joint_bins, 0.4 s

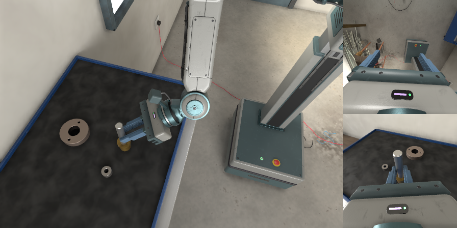R joints -49 131 100 -146 58 -42, 592 -680 82, 44 -77 -46, -87 -50 2, 18. L joints -11 147 119 139 -55 19, 450 378 237, 0 0 -100, 0 -100 0, 110. Torso joints 768. Camera 817 -507 635, -50 -11 -86, -27 96 4

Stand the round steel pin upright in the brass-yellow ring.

132 124 127 133 121 122 0 129 127 128 127 128 129 255 128
